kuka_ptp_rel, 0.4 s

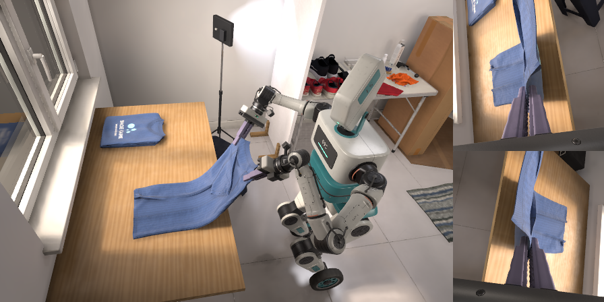R joints 85 44 -53 115 77 -88 -31, 518 -113 1035, 56 37 -74, 80 0 60, 5. L joints 78 38 -43 115 72 -95 -33, 518 107 1035, 55 -38 -74, -80 0 -60, 4. Torso joints 247. Base. Camera 791 898 1951, -16 -72 -68, -98 18 5

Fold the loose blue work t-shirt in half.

R: PTP_REL {A1 2.31, A2 -1.64, A3 0.61, A4 -2.05, A5 3.45, A6 -3.17, A7 0.92}
R: GRIP(0.0)
L: PTP_REL {A1 2.20, A2 -0.70, A3 0.84, A4 -1.39, A5 3.29, A6 -3.01, A7 1.17}
L: GRIP(0.1)
